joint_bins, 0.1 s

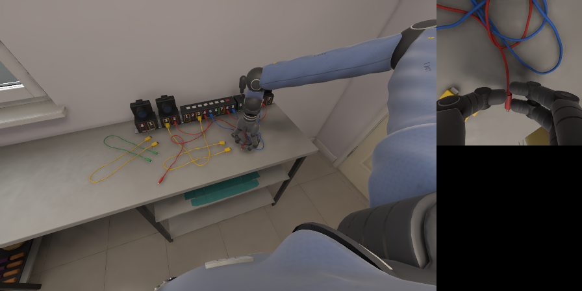R joints 100 55 -119 114 -68 1 -74, 645 -350 30, -5 6 -100, -76 -65 0, 3, tips 0 -15 158, 15 9 160, -15 12 160. Torso joints 758. Base. Head -19 49. Camera 131 -33 711, 62 -21 -76, -32 -95 0

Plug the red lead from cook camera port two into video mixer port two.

130 127 133 130 127 127 163 0 128 128 128 128 128 128 128 128 128 128 128 128 128 128 128
